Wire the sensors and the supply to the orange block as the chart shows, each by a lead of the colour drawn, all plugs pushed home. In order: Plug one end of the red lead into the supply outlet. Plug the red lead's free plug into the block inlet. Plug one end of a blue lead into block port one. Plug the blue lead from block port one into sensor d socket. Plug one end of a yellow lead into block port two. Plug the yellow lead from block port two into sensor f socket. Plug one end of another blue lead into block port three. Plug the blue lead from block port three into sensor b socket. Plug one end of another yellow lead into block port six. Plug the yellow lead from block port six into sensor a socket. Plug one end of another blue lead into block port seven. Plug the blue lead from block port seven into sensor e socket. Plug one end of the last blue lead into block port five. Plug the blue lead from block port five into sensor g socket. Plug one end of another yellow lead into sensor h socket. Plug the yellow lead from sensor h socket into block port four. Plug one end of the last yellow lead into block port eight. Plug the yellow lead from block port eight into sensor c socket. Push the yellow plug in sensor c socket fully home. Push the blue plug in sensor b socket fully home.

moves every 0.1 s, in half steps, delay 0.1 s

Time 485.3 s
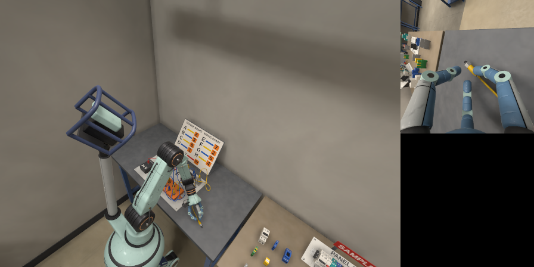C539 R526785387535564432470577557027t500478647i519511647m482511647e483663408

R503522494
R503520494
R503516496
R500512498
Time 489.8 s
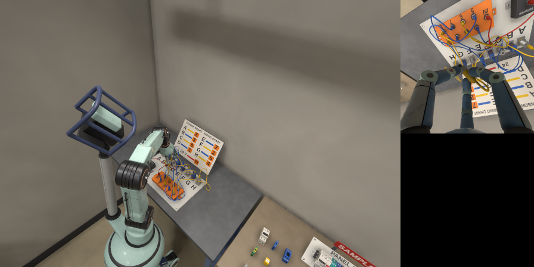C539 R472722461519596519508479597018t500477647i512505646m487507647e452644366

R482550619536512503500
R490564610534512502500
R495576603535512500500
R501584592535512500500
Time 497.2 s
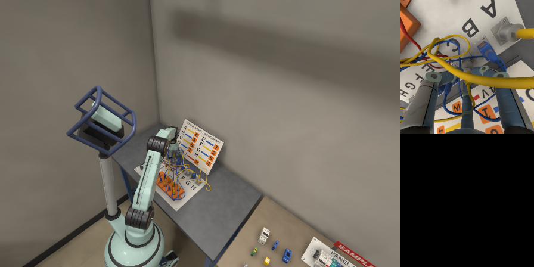C539 R471771510500600500537500593018t500484647i515509647m484509647e460672432

R500504500t500505500i496498500m499500500
Rt500505500i496498500m499500500
R500504500t500505500i496498500
R500506500t500505500i495497500
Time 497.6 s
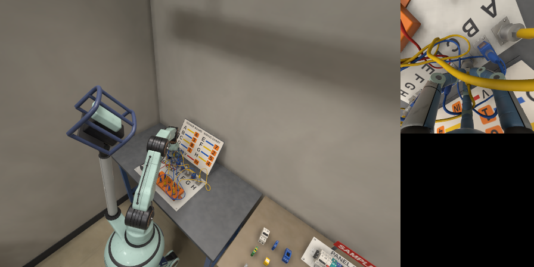C539 R471772510500600500537500593011t500490647i511506647m484509647e460672432

R500508500t500509495i489494494m512494494
R500510500t500521486i474485480m528484481
R500512498t500531476i463479464m539478466
R502514498t500531476i462479462m540477464
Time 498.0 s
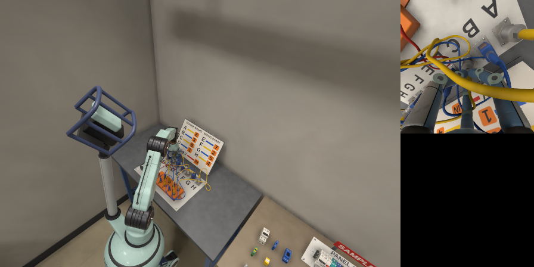C539 R470773510500600500537500593004t500494645i508504645m486507646e460672432

R506516499i464479464
R508518499
R506520503m539479465
R504522503
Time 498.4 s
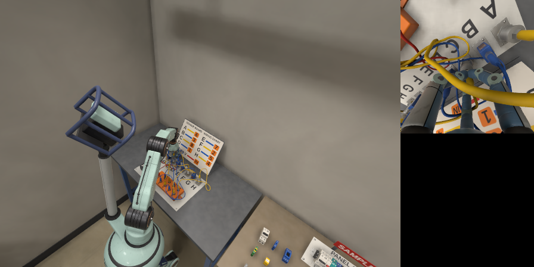C539 R470773510500600501537499593003t500495645i507504645m486506645e460673432

R500522500
R501522496
R503524494
R505524493
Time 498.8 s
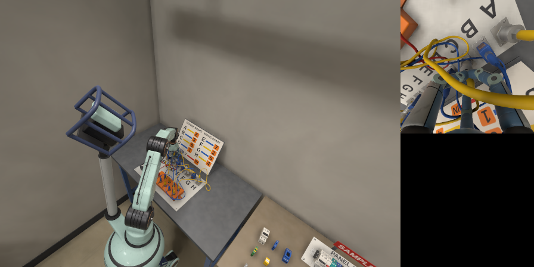C539 R470773510500600502537498593002t500496644i507505645m487506645e460672432

R507526495
R507528497
R505528497
R504526499
R504524499
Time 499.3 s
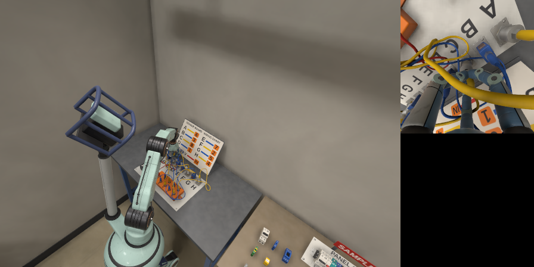C539 R470773510500600502537498593002t500496644i507505645m487506645e460672432

R505522497
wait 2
R505514497t500526480i466480465m537480467
R505506497t500514489i477486480m526487481
R504502499t500492499i500499496m505499496
R504500499t500480503i513507501m492506501
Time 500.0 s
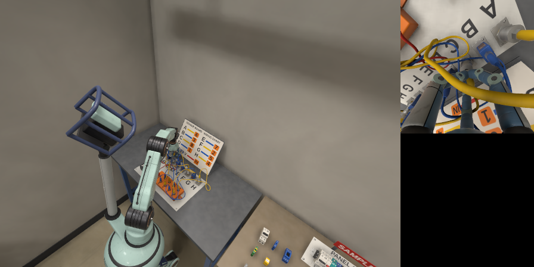C539 R470773510500600501537499593003t500495644i508505645m487506645e460672432

R502496498t500479503i515509502m490508502
R500494500t500485503i515510503m489510503
R500494502t500495500i511507501m492507501
R500496500t500501500i508505500m494505500
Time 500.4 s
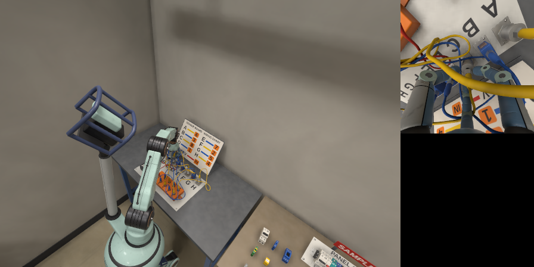C539 R471772510500600500537500593035t500474647i522513647m478512647e460672432

hold
Rt500501500i502502500m498502500
R502498502i500501500
Ri499500500m500501500
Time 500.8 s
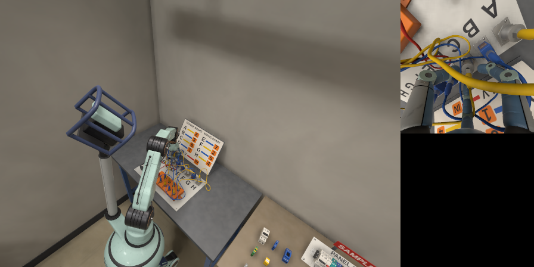C539 R471772510500600500537500593040t500475646i526516646m475515647e460672432

Ri498499500m501500500
R500500500
Ri498498500m501500500
Ri498498501m501500501
Ri498498501m501500501
hold
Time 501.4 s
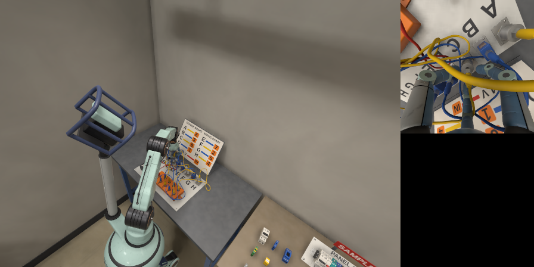C539 R471771510500600500537500593036t500475646i523513647m477513647e460672432

Ri498499500m501500500
hold
hold
R506500503t500504500i494497499m505497499
R511498504
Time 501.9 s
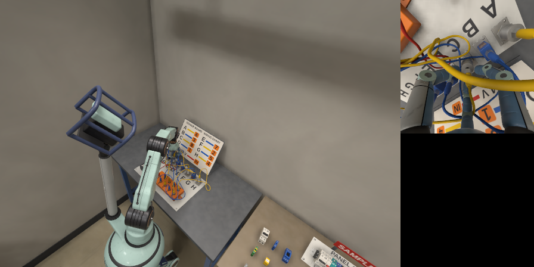C539 R471771510500600500537500593031t500476646i520512647m480512647e460672432

Rt500505500i495497500m505497500
Rt500505500i496497500m504498500
Rt500504500i496498500m504498500
Rt500505500i495497500m504498500
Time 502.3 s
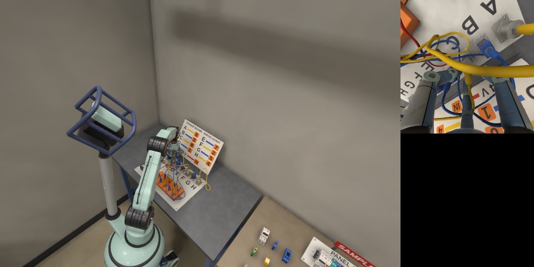C539 R472771510500600500537500593017t500482646i514508647m486508646e461673432

Rt500505500i495498500m502499500
Rt500505500i498499500m499501500
Rt500505500i500500499
R500502500t500505500
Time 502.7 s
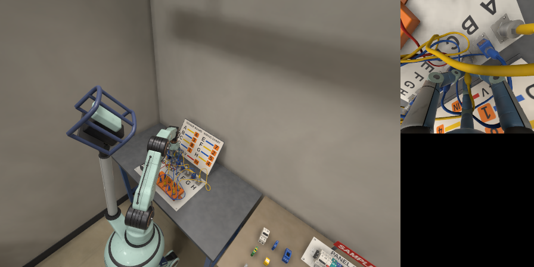C539 R472771510500600500537500593012t500488647i512507647m486508647e461673432

R500504500t500505497i491495495m508496496
R500504500501500496500t500517489i475486483m524486484
R492504497510500479500t500527480i464479469m536480470
R487504492518500467500t500528480i463479467m536480468
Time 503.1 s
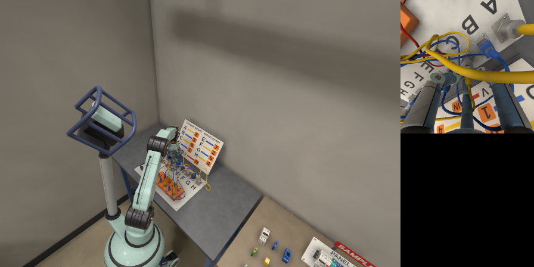C539 R472772510507600503537495593007t500491645i510505646m488506646e459671431

R489506494515500474500t500528480i463479466m536480467
R494508497t500525483i466481471m533482472
R500512498t500522486i470483476m531484477
R501514496t500524483i467481471m534482472
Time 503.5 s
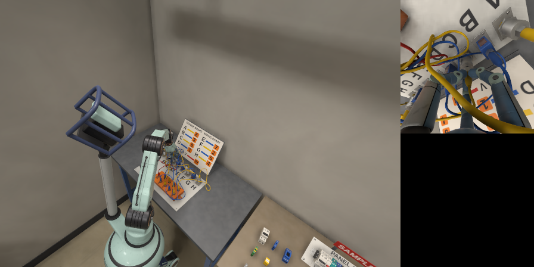C539 R470772510518598510536484592007t500491645i510505645m487506645e456668428

R503516496t500527480i464480466m537480467
R506520501t500528479i463479464m538479465
R506520503
R503518505
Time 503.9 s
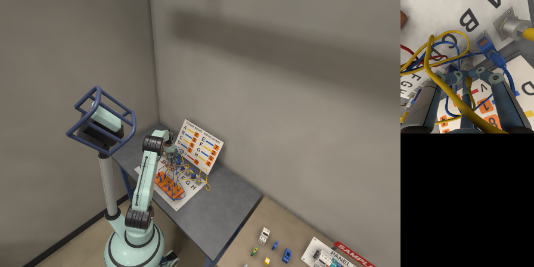C539 R470773510518598510536484592006t500492644i510505645m487506645e456668428

R499516504
R498516502
R500518498
R503518496
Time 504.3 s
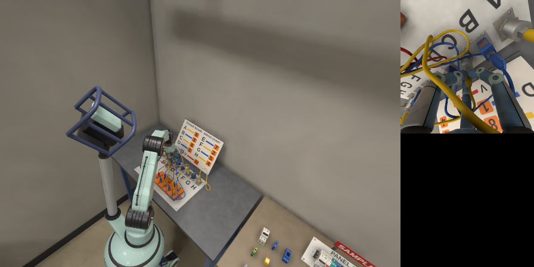C539 R470774510518598510536484592006t500493644i509506645m487504645e456668429

R507518497
R508518499
R506520501
R504520503
R504518503
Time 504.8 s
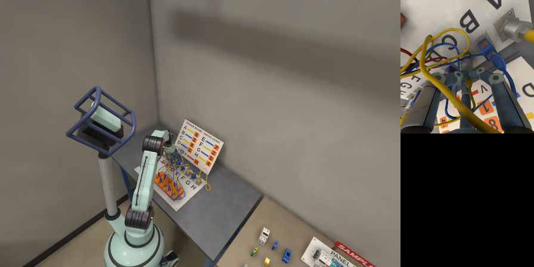C539 R470774509518598511536484592005t500493643i509506645m486504645e456668429

R504514501
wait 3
R504510501t500522484i468481471m534484471
R504504501t500500497i490493491m513496490
R504502501t500473503i519510501m485512501
